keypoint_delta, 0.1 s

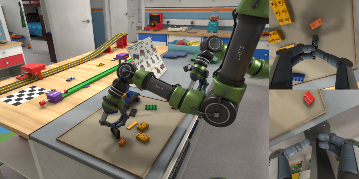R 276 415 828, 0 100 0, 77 0 64, 21, tips 0 -19 130, 12 18 131, -12 18 131. L -94 479 681, -1 100 0, -86 -1 -50, 3, tips 0 11 130, 12 -10 131, -12 -10 131. Base. Camera 533, -1 41 91, 100 3 0

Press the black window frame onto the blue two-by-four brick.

R500500500497500497504500503t500500500i500501501m500500500 L518478529485497512470498516t500496498i500503498m500503498 B500500500
